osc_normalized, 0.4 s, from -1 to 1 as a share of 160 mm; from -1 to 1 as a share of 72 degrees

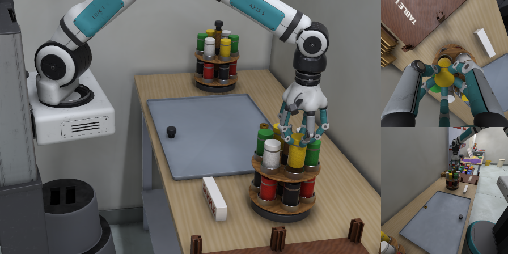R 570 -347 249, 0 0 -100, 21 98 0, 35, tips 0 -26 145, 24 -8 145, 15 21 145, -15 21 145, -24 -8 145. Base. Camera -131 -1327 873, 34 82 -46, 93 -37 3

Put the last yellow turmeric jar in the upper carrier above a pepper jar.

[-0.004, 0.002, -0.168, -0.005, 0.000, 0.000, 0.74, 0.000, 0.000, 0.000, 0.000, 0.000, 0.000, 0.000, 0.000, 0.000, 0.000, 0.000, 0.000, 0.000, 0.000, 0.000, 0.000, 0.000, 0.000]
